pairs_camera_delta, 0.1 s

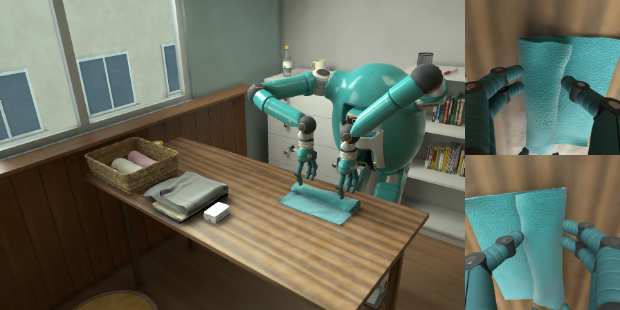R 299 100 1551, 4 92 39, 70 -31 65, 46, tips 0 -32 145, 12 31 147, -12 31 147. L 433 141 1436, 6 92 40, -69 32 -65, 46, tips 0 32 145, 12 -31 147, -12 -31 147. Base. Camera 1557, -6 -91 -40

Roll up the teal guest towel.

R: position x=+5 y=+2 z=+7 rotation rx=-1.0 ry=-0.4 rz=+1.2 grip=-1 thumb thumb_x=+0 thumb_y=+0 thumb_z=+0 index index_x=+0 index_y=-1 index_z=+0 middle middle_x=+0 middle_y=+0 middle_z=+0 | L: position x=+5 y=+1 z=+6 rotation rx=-1.0 ry=-0.4 rz=+1.2 grip=-1 thumb thumb_x=+0 thumb_y=-1 thumb_z=+0 index index_x=+0 index_y=+0 index_z=+0 middle middle_x=+0 middle_y=+1 middle_z=+0 | base forward=+0 left=+0 turn_left=+0.0
